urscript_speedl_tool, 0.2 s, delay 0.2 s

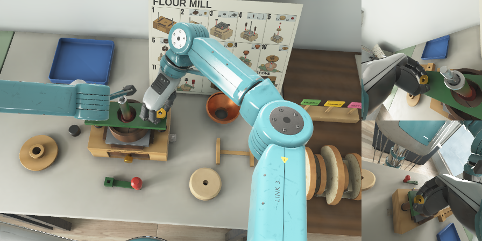R -41 747 364, -1 100 0, -73 0 -68, 22, tips 16 28 124, 24 65 125, 6 65 125. L -221 747 376, 1 100 -1, 68 -1 -73, 23, tips 13 -26 124, 24 -64 126, 6 -65 125. Base. Camera 918, 1 91 42, 100 -2 0

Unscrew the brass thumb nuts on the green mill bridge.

speedl(in_tool([0.001, -0.001, 0.002, 0.01, 0.00, 0.64]), a=5) # right
rq_move(192) # right
set_thumb([0.002, -0.025, 0.004]) # right
set_index([0.004, 0.020, 0.003]) # right
set_middle([0.000, 0.017, 0.004]) # right
speedl(in_tool([0.001, -0.003, -0.002, 0.03, 0.02, 0.64]), a=5) # left
rq_move(187) # left
set_thumb([-0.004, 0.023, 0.003]) # left
set_index([0.000, -0.008, 0.003]) # left
set_middle([-0.004, -0.013, 0.002]) # left
set_base([0.000, 0.000, 0.00])
